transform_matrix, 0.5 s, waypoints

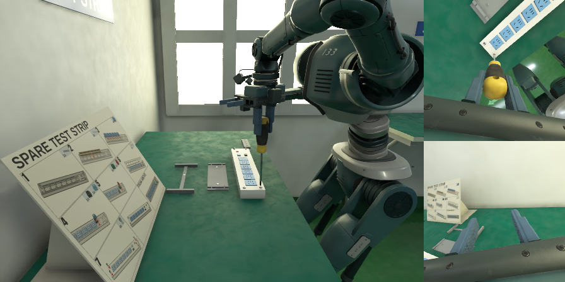R 397 -294 204, 90 44 -6, 44 -90 -2, 58. L 315 152 207, -1 0 -100, -80 -60 1, 32. Base. Camera 453 887 402, 0 -96 -30, -100 0 0
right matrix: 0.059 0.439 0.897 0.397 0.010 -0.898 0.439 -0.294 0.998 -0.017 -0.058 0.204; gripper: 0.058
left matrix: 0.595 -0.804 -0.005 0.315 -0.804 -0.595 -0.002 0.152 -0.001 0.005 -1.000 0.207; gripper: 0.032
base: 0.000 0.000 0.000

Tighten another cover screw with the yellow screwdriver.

right matrix: 0.059 0.439 0.897 0.397 0.010 -0.898 0.439 -0.294 0.998 -0.017 -0.057 0.205
left matrix: 0.988 0.157 0.000 0.315 0.157 -0.987 -0.007 0.153 -0.001 0.007 -1.000 0.208; gripper: 0.000
